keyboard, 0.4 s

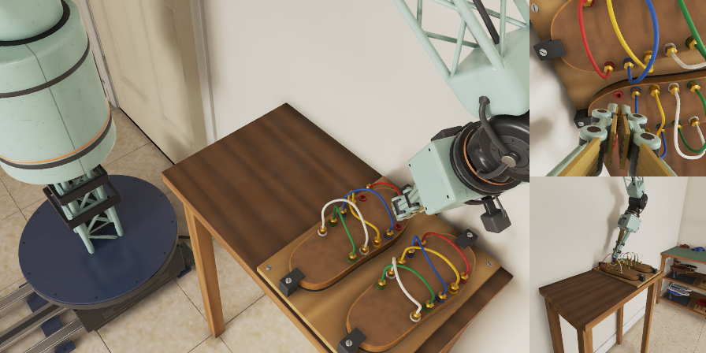R 239 663 506, -13 91 39, -95 -1 -30, 2. Base. Camera 760, 0 75 66, 100 0 0

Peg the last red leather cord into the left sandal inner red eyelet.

> d5 f10 s10 x2
